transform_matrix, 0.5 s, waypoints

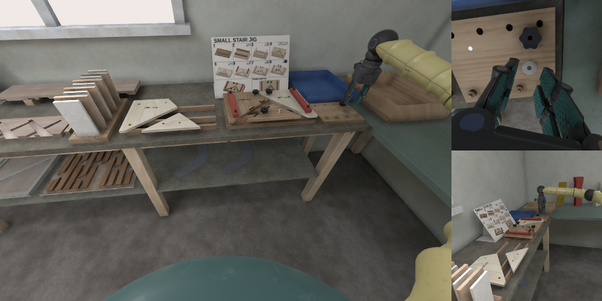R 864 -621 73, 0 0 -100, -33 -94 0, 34. Base. Head -2 45. Camera 132 -4 494, 71 -3 -71, -4 -100 0
matrix: 0.943 -0.332 -0.004 0.864 -0.332 -0.943 -0.004 -0.621 -0.002 0.005 -1.000 0.073; gripper: 0.034
base: 0.000 0.000 0.000
head: -0.041 0.784

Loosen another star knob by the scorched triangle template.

matrix: 0.750 -0.661 -0.006 0.858 -0.661 -0.750 -0.008 -0.566 0.001 0.010 -1.000 0.107; gripper: 0.038
